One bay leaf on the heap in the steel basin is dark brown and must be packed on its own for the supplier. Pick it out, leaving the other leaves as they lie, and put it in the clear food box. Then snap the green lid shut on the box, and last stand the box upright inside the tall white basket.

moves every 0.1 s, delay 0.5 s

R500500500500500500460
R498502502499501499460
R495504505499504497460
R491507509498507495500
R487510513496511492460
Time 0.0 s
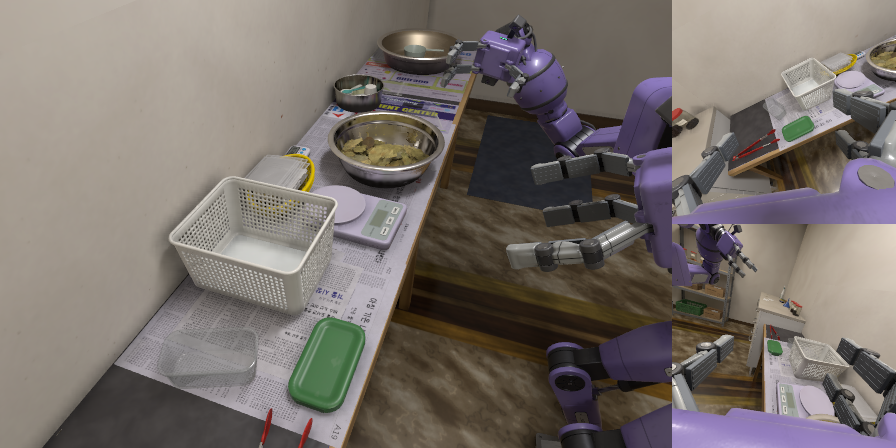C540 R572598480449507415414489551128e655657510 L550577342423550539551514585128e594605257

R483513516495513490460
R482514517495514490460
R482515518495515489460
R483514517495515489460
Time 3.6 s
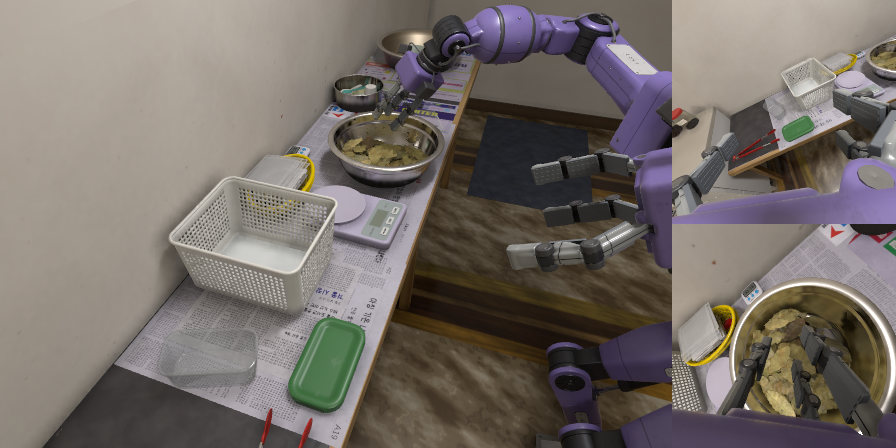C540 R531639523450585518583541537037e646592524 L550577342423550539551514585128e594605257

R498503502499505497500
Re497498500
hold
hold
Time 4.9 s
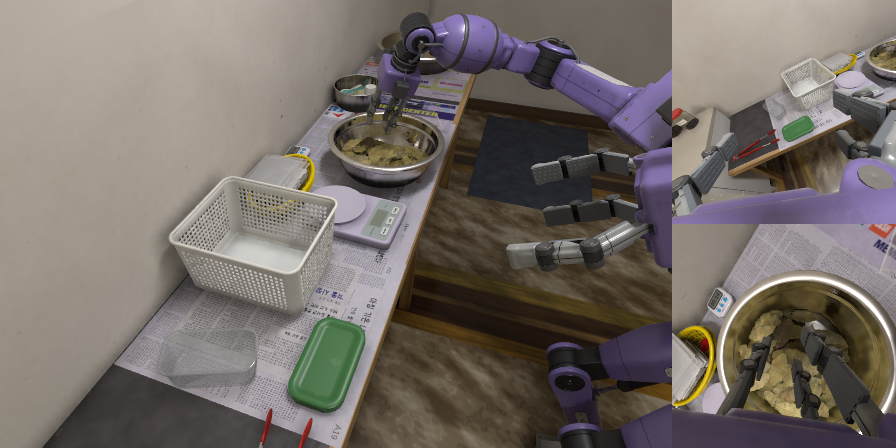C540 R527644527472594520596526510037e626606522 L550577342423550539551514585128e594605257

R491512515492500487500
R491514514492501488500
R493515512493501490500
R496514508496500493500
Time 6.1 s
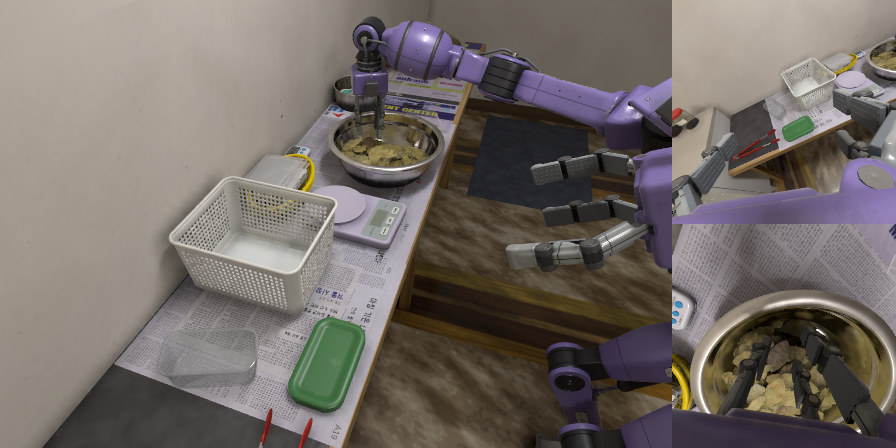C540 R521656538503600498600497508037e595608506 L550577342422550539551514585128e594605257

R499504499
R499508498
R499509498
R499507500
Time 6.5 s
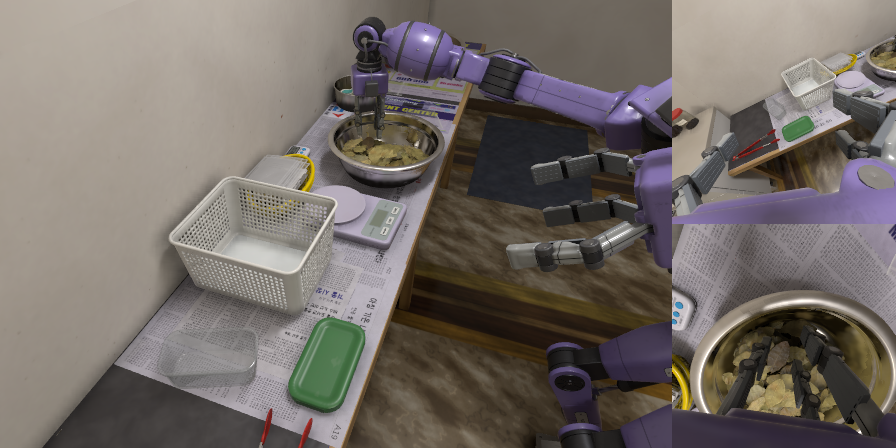C540 R521656538503600498600498508037e595608506 L550577342423550539551514585128e594605257

R500505500
R500504500
R500502500
hold
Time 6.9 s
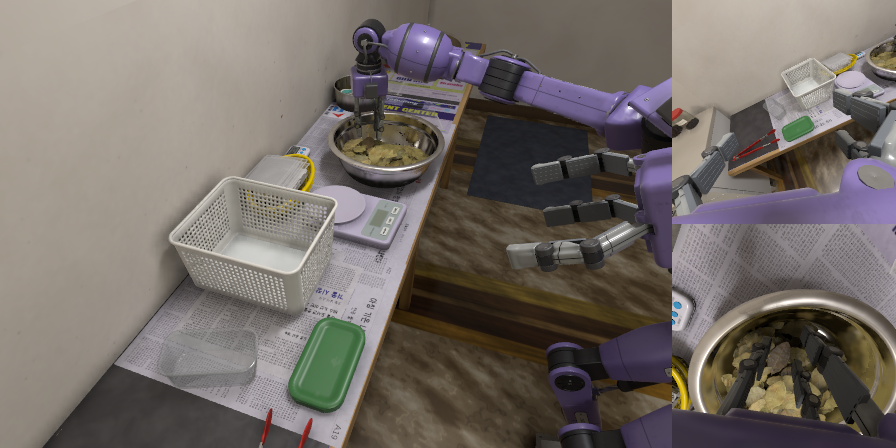C540 R521657538503600498600498508037e595609506 L550577342423550539551514585128e594605257

hold
hold
hold
hold
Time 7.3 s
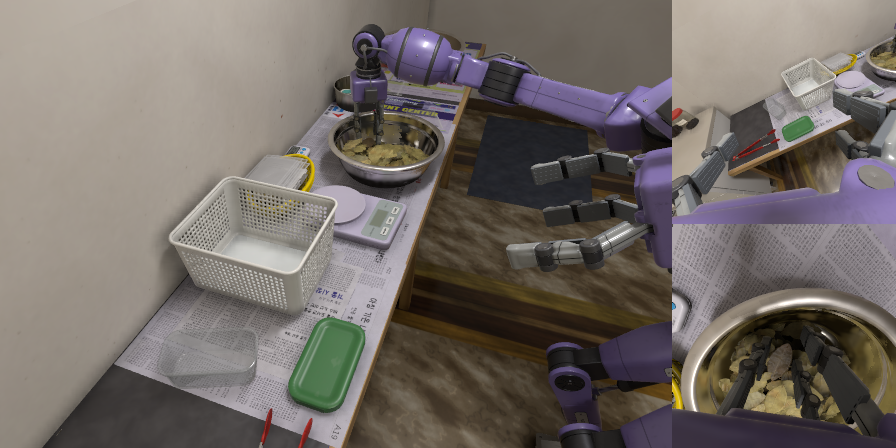C540 R520660538502600498600498508037e596610506 L550577342423550539551514585128e594605257

hold
hold
hold
hold
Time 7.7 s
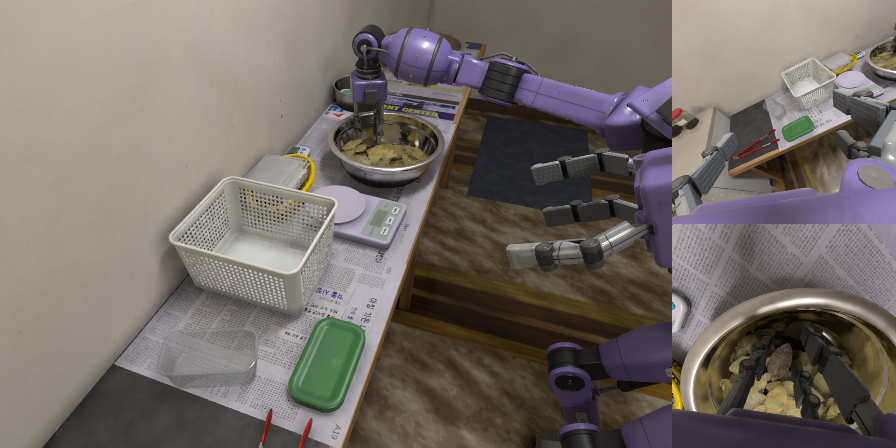C540 R520660538502600498600498508037e596611506 L550577342423550539551514585128e594605257

hold
hold
hold
hold
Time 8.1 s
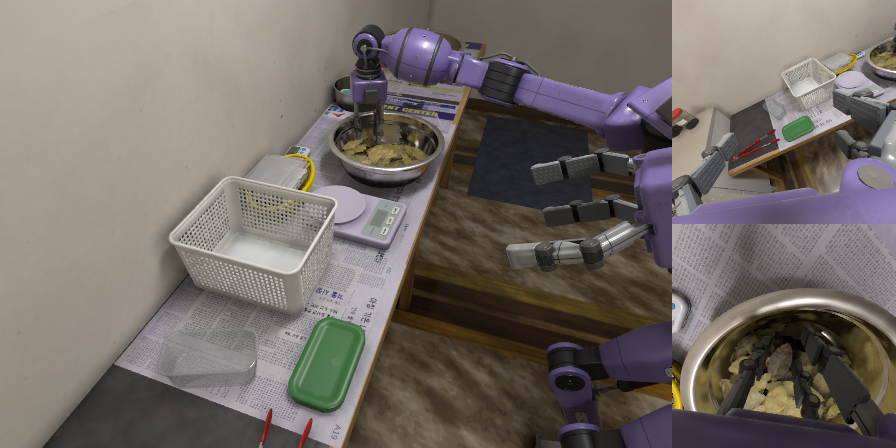C540 R520660538503600498600498508037e596611506 L550577342423550539551514585128e594605257

hold
hold
hold
hold
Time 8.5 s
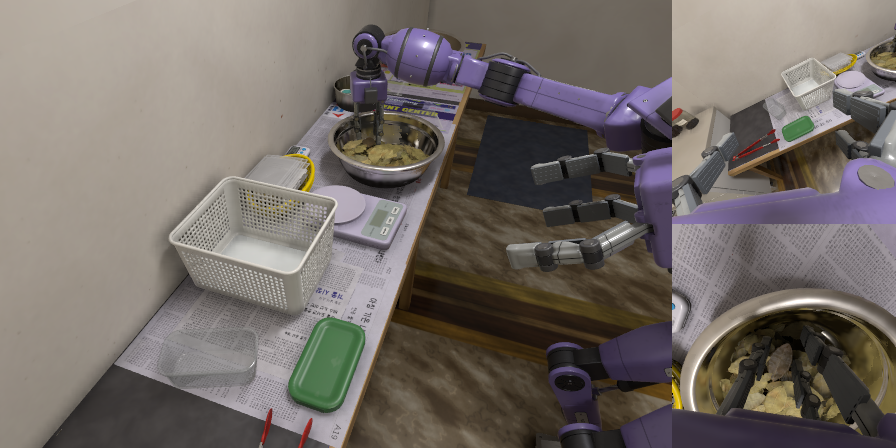C540 R520660538503600498600498508037e596611506 L550577342423550539551514585128e594605257

hold
hold
hold
hold
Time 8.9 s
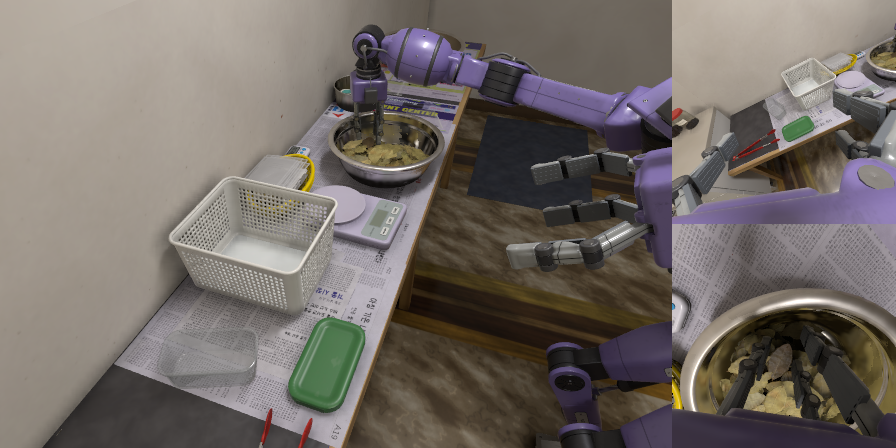C540 R520660538503600498600498508037e596611506 L550577342423550539551514585128e594605257

hold
hold
hold
hold
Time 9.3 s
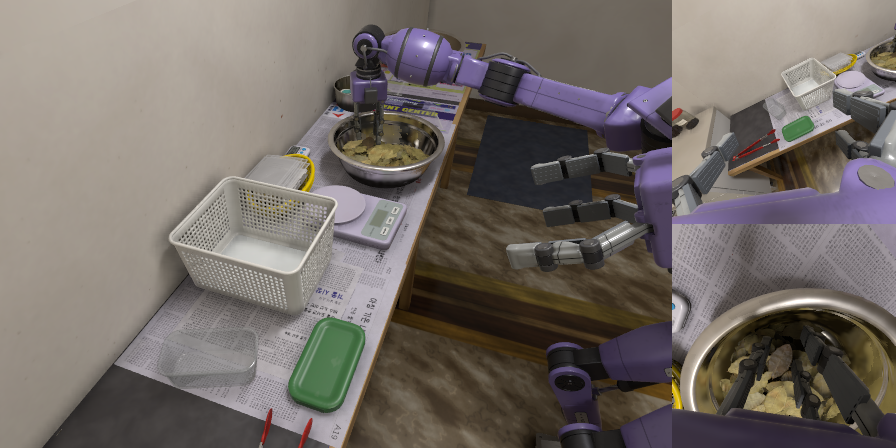C540 R520660538503600498600498508037e596611506 L550577342423550539551514585128e594605257

R500500500500500500487
hold
hold
hold
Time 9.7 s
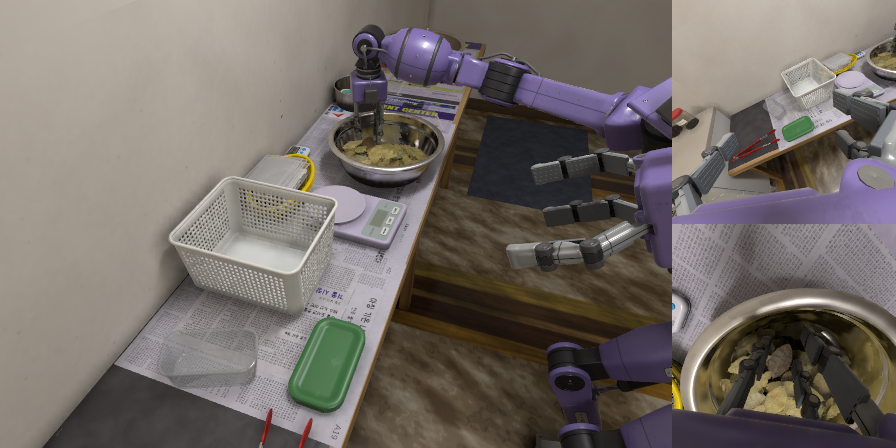C540 R520660538503600498600498508037e596611506 L550577342423550539551514585128e594605257

hold
hold
hold
R500500500500500500497
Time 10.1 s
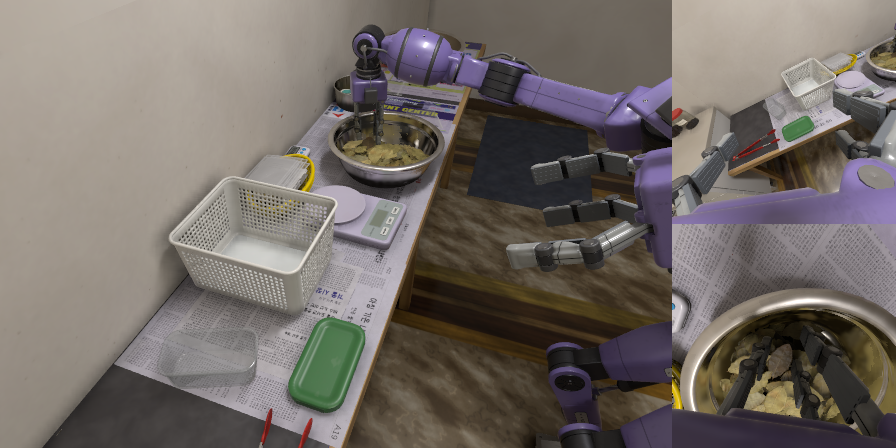C540 R520660538503600498600498508032e596611506 L550577342423550539551514585128e594605257

hold
hold
hold
hold
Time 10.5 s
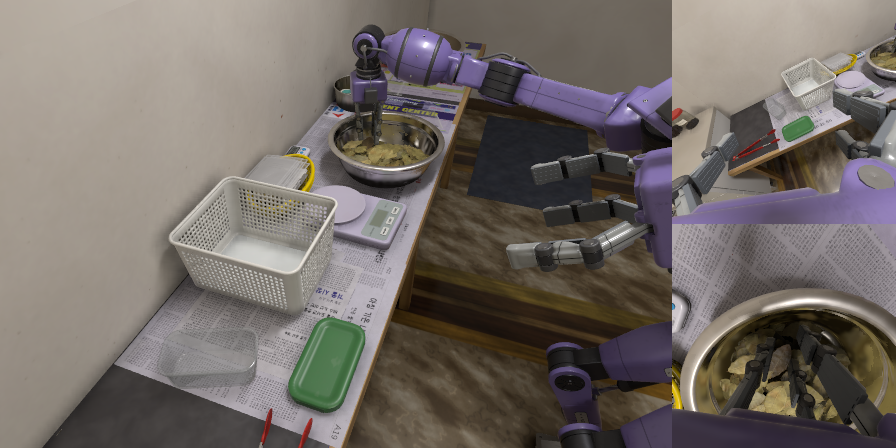C540 R520660538503600498600498508027e596611506 L550577342423550539551514585128e594605257

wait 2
R501498501
R503496502
R506495504
R508495505
R507490505501500502500
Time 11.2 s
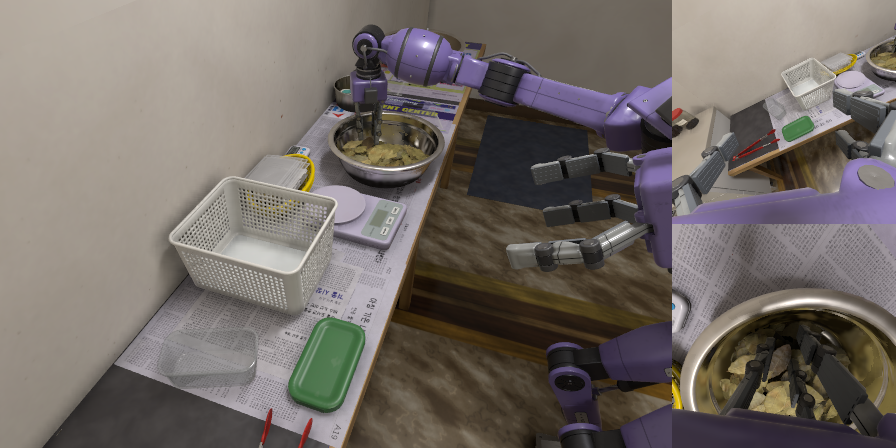C540 R520660538503600498600498508026e596611506 L550577342423550539551514585128e594605257

R505484503503500505500
R505475501505500508500
R505471499506500509500
R503476500505500507500
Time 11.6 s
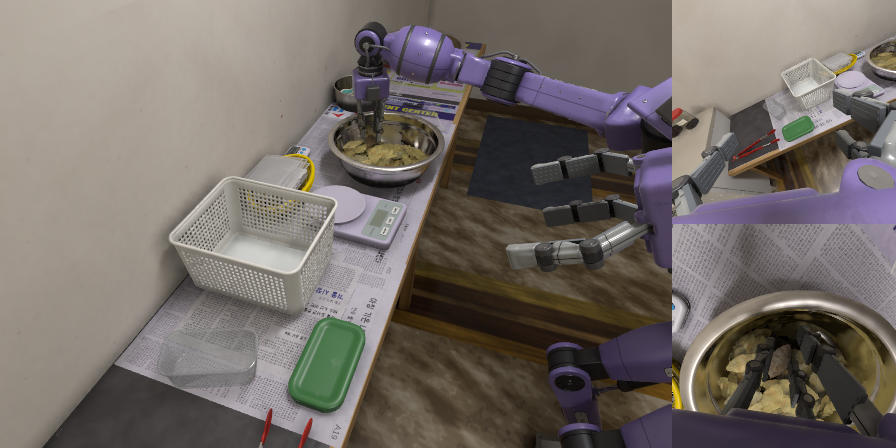C540 R522658539502600498600498508026e597610507 L550577342423550539551514585128e594605257

R502484500503500505500
R500492500
hold
R500500500500500500500
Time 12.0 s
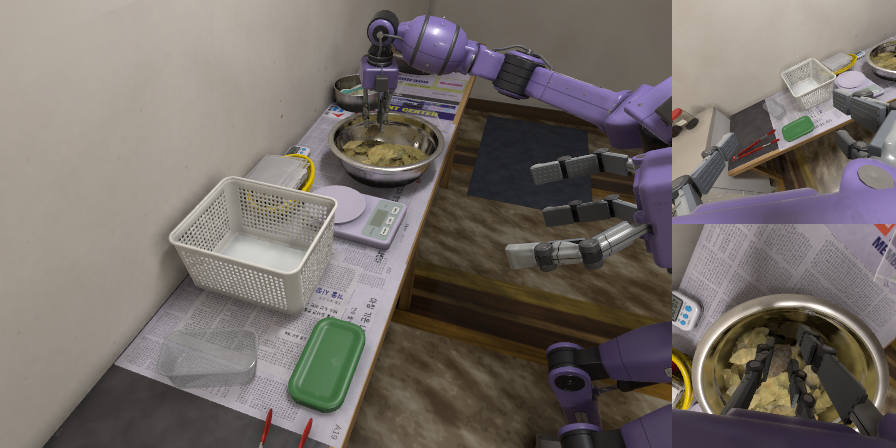C540 R525650540494600504600506508026e605609513 L550577342423550539551514585128e594605257

hold
hold
R498496493500498501500 L500500500500500500487
R495491484501496502500
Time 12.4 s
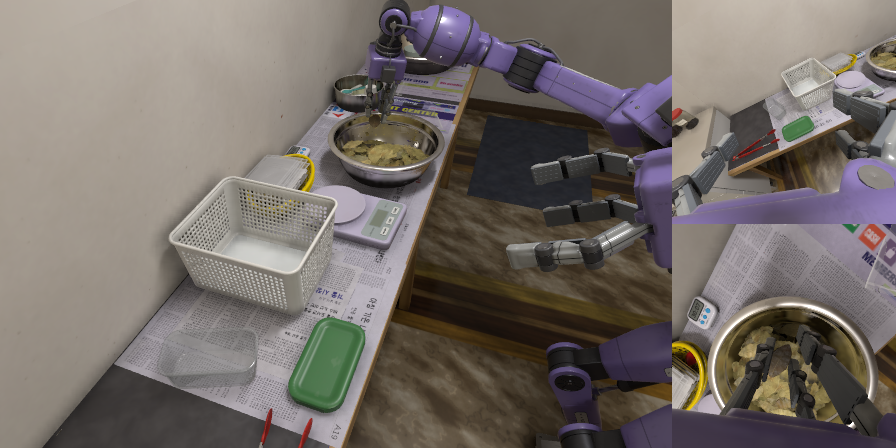C540 R525644540487599509599512508026e612606516 L550577342423550539551514585128e594605257

R492485472502493503500
R489480461502491504500
R487478454503489504500
R486480451503488504500
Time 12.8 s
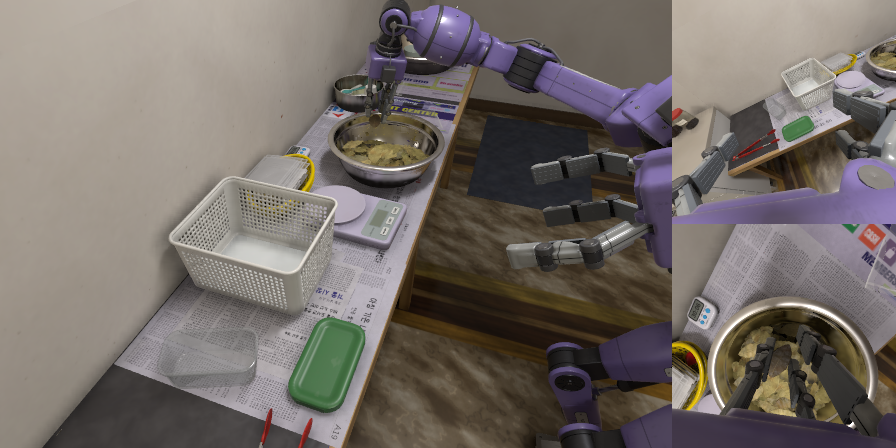C540 R525644539487599509599512508026e612606516 L550577342423550539551514585128e594605257

R485484449502488505500
R483487448502488505500 L499501500
R482490447502488505500 L496504499501498499500
R482493447503488505500 L492508496502496497500
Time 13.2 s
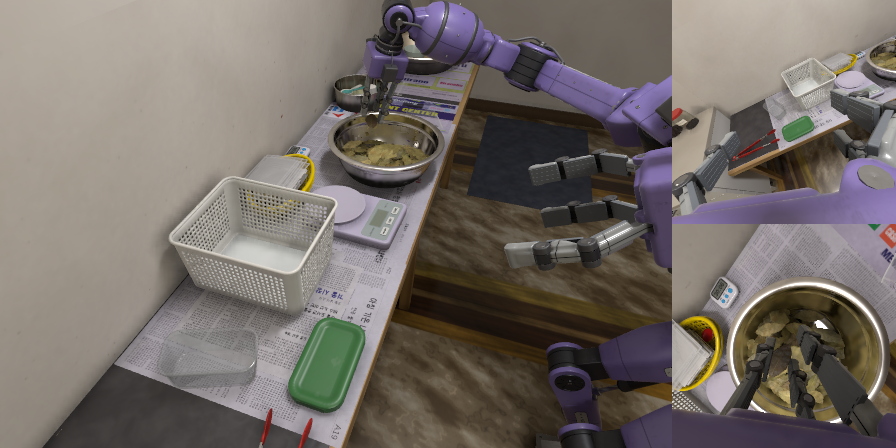C540 R521636526481598510596517520026e612606517 L550577342422550539551514585118e594605257

R482494448503488505500 L487512494503493495500
R482494448502488505500 L482515493504491493500
R482494447502488505500 L481517493504490493500
R482494447503488505500 L481517492504489493500
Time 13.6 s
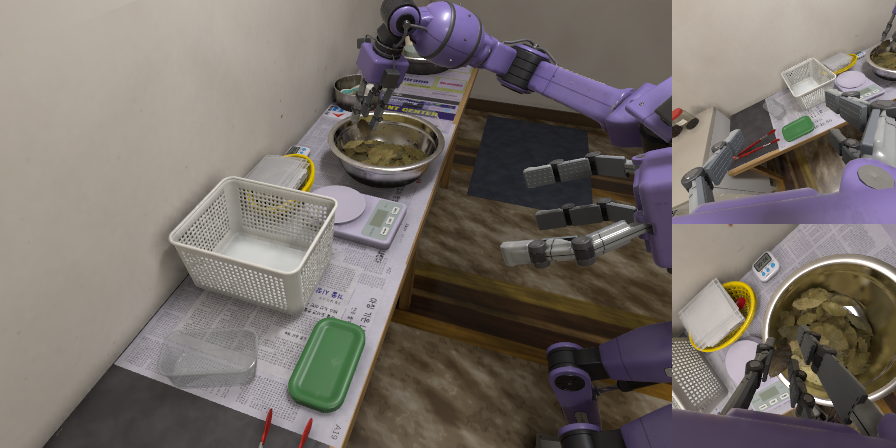C540 R514629503472595511590522538026e607606514 L550578342422550539551514585115e594605257

R482494447503489505500 L481518491504489493500
R482495448503489505500 L481518492505490493500
R481496447503488505500 L481518492505490493500
R481496447503488505500 L480517492504490493500
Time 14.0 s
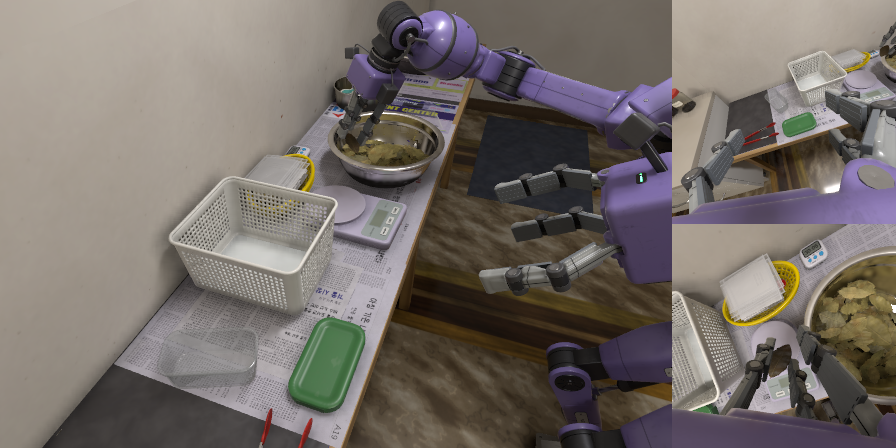C540 R506627480463592509579527555026e598608508 L543583339423555532542505591115e595605257

R481496448504489504500 L481517493504490493500
R481497448504489504500 L481517493504490493500
R480498447504489505500 L481517492504490493500
R480498447504489505500 L481518492504490493500
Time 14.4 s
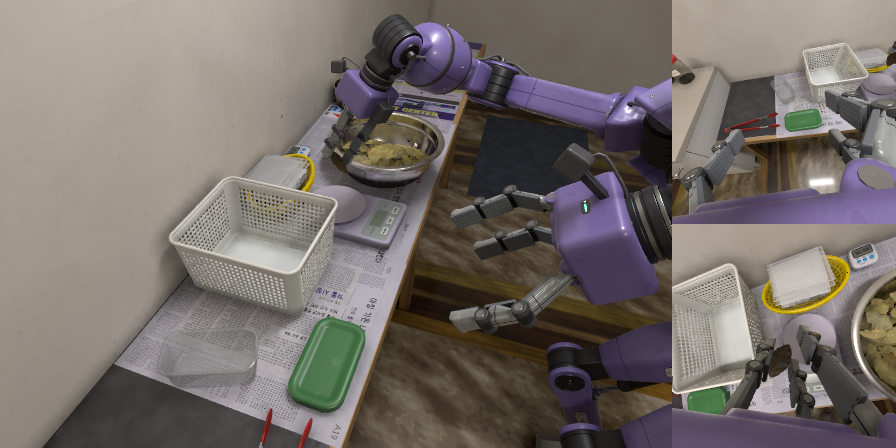C540 R498624456455589507566529569026e587608499 L534591336425562524526495596115e596605256

R480499448504489505500 L481518493505490493500
R480499448504489505500 L481517493505490494500
R480500448504489505500 L481517493504490494500
R479499448505489505500 L481518493504490493500
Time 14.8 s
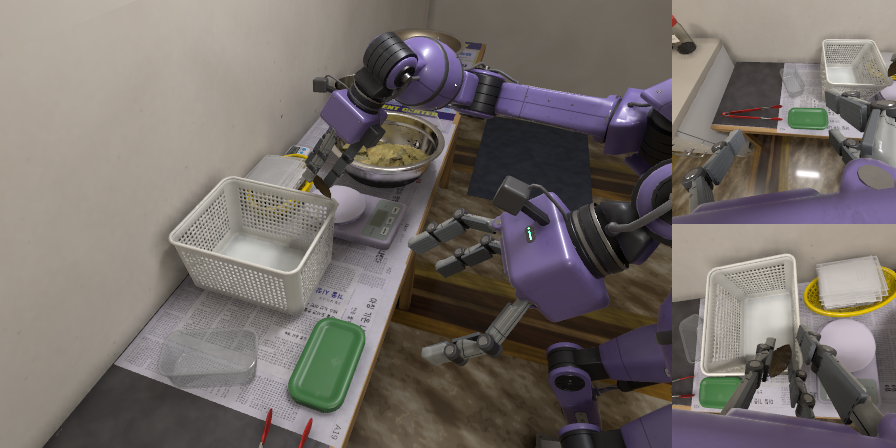C540 R489623433449586504551527581026e576608486 L526599333429569516510487599115e597601256

R479500449505490505500 L482517494504490493500
R480501449504490505500 L482517493504490493500
R479506450504490505500 L482517492505490493500e513432521
R477513452504490505500 L481516493505490493500
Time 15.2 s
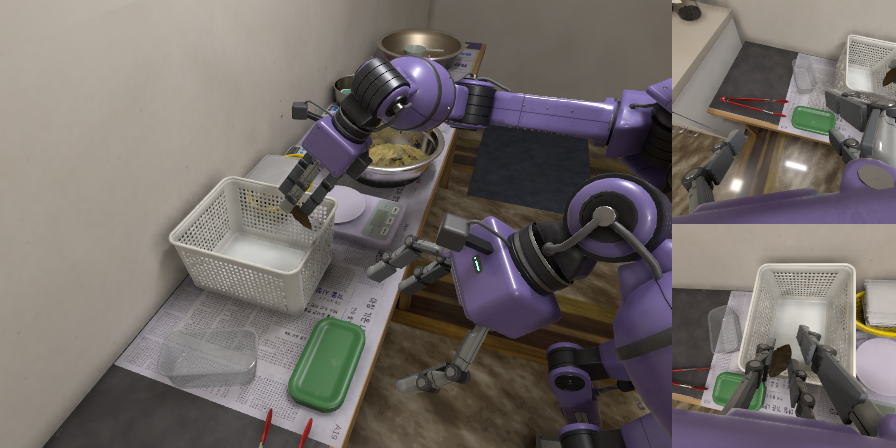C540 R480622409443582500535525590026e567606470 L517607329435575510492480598115e597594256

R477523458504491505500 L480516493505490493500
R477532464503493505500 L481518495505491493500
R478537472502495505500 L485513496504493495500
R481538480501497504500 L490508498502496497500
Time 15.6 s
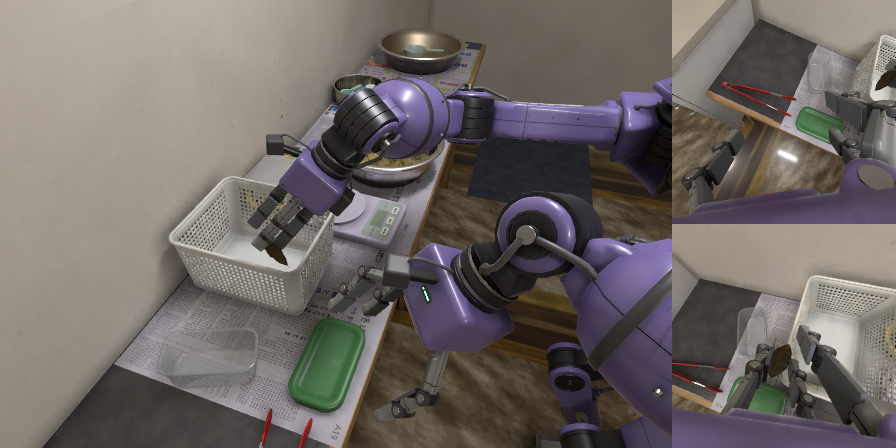C540 R471623386438578497519519596026e561603452 L509615326443582505474476594115e600576260

R486530488501498503500 L496503500501498499500
R491520493 L499501500
R496510497
R499504500
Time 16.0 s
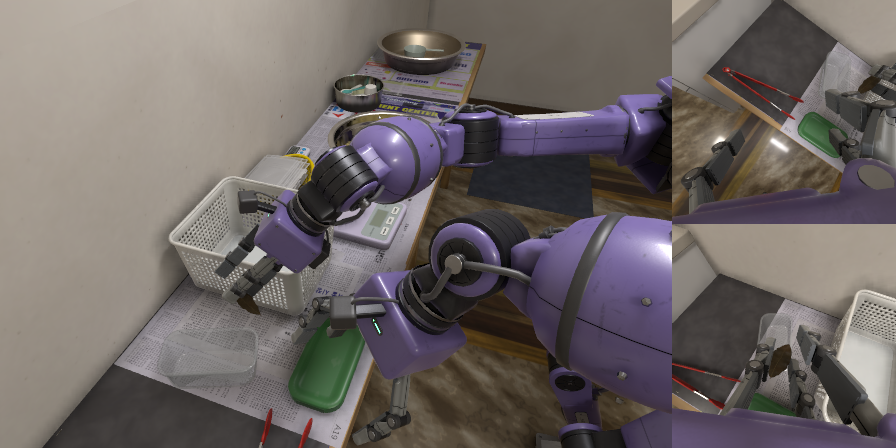C540 R461633368433574493506514599026e559604434 L500623323452587502457474587115e599556272

hold
hold
hold
R495507500
